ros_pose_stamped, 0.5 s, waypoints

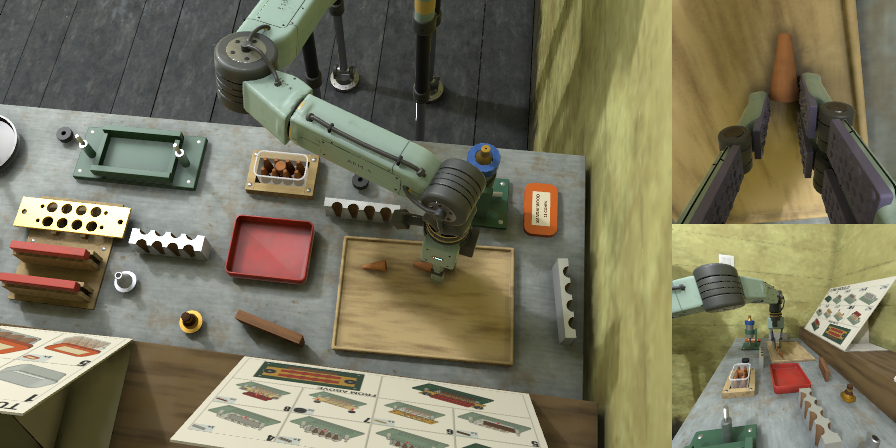R 735 265 28, 8 0 -100, -98 15 -8, 19. Camera 1135 264 1130, -37 -15 -92, -21 97 -8
pose: {position: {x: 0.7346, y: 0.2652, z: 0.0284}, orientation: {x: -0.651, y: 0.758, z: -0.028, w: 0.031}}
gripper: {position: 0.0190}

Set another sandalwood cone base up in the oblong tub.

pose: {position: {x: 0.7116, y: 0.2295, z: 0.0884}, orientation: {x: -0.667, y: 0.743, z: 0.008, w: 0.056}}
gripper: {position: 0.0178}
